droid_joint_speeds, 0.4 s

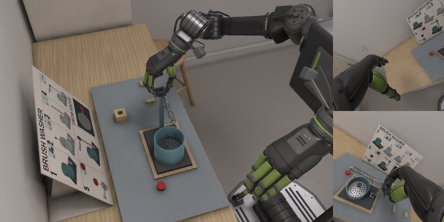R joints 51 51 -30 119 52 -96 49, 489 -253 249, 3 11 -99, 100 -9 2, 21, tips 16 30 124, 24 65 125, 6 66 125, -10 43 56, -22 42 51. L joints 114 54 -75 119 86 -98 64, 422 198 401, 0 0 -100, -100 0 0, 96, tips 15 12 123, 21 -106 124, 4 -106 125, -13 -107 122, -28 -104 102. Torso joints 454. Camera 768 461 1010, -26 -61 -75, -93 38 0

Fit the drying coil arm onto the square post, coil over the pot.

[-0.04, 0.01, 0.00, 0.01, -0.02, 0.03, 0.00, 0.94, -0.001, -0.005, 0.001, 0.000, 0.000, 0.000, 0.000, 0.000, 0.000, 0.000, 0.000, 0.000, 0.000, 0.000, 0.000, 0.00, 0.00, 0.00, 0.00, 0.00, 0.00, 0.00, 0.00, 0.000, 0.000, 0.000, 0.000, 0.000, 0.000, 0.000, 0.000, 0.000, 0.000, 0.000, 0.000, 0.000, 0.000, 0.000, 0.000]
